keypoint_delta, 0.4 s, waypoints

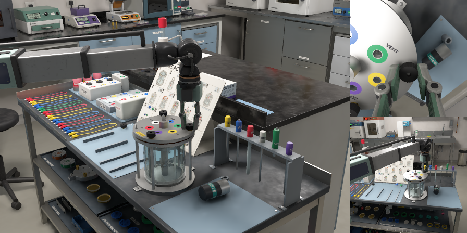R 37 506 1173, 0 100 0, 98 0 -22, 25. Base. Camera 1501, -1 38 93, 100 2 0

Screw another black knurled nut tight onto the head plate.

R501500500538500511463500492 B500500500
